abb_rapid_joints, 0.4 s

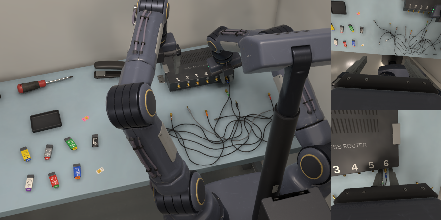R joints -24 61 -19 70 -20 54 24, 604 -121 35, 10 -21 -97, 1 -98 21, 16. L joints -23 8 -1 87 -18 93 22, 392 183 347, 0 0 -100, 0 -100 0, 110. Torso joints 534. Camera -687 410 1446, 64 -15 -75, -24 -97 -1
T_ROB_R: MoveAbsJ [-23.6,61.1,-18.7,69.5,-20.2,54.1,24.3], vmax, fine, tool0;
T_ROB_R: g_MoveTo 16.2;
T_ROB_L: MoveAbsJ [-23.1,7.6,-1.3,87.2,-18.5,92.8,22.2], vmax, fine, tool0;
T_ROB_L: g_MoveTo 110.0;
Set_torso [534.3];

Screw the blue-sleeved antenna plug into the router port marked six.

T_ROB_R: MoveAbsJ [-32.5,70.6,-27.0,63.4,-27.3,63.7,32.4], vmax, fine, tool0;
